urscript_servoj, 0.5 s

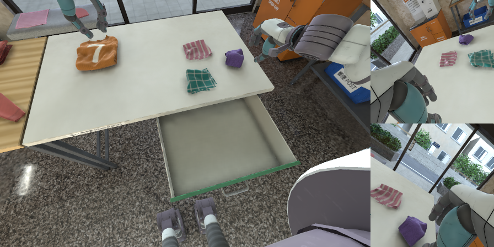R joints 3 84 14 132 27 -51 66, 636 -433 959, 35 -5 -93, 93 -8 35, 50, tips 21 22 153, 30 93 154, 6 93 154. L joints 97 46 -53 101 84 -77 -7, 759 148 1062, 0 0 -100, -57 82 0, 27, tips 21 -34 153, 30 -82 154, 5 -82 154. Torso joints 422. Base. Head -15 64. Camera 201 -16 1353, 42 -11 -90, -26 -97 0
servoj([0.0533, 1.4653, 0.2475, 2.2975, 0.4626, -0.8951, 1.1578]) # right
rq_move(148) # right
set_thumb([0.021, 0.022, 0.153]) # right
set_index([0.030, 0.093, 0.154]) # right
set_middle([0.006, 0.093, 0.154]) # right
servoj([1.6983, 0.8025, -0.9238, 1.7644, 1.4580, -1.3380, -0.1237]) # left
rq_move(196) # left
set_thumb([0.021, -0.034, 0.153]) # left
set_index([0.030, -0.082, 0.154]) # left
set_middle([0.005, -0.082, 0.154]) # left
set_torso([0.422])
set_base([0.000, 0.000, 0.0000])
set_head([-0.2629, 1.1157])

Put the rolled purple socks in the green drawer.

servoj([0.1407, 1.2752, 0.2089, 2.3277, 0.4224, -0.9482, 1.0067]) # right
servoj([1.6953, 0.8025, -0.9252, 1.7638, 1.4568, -1.3364, -0.1246]) # left
set_torso([0.423])
set_head([-0.2611, 1.1140])
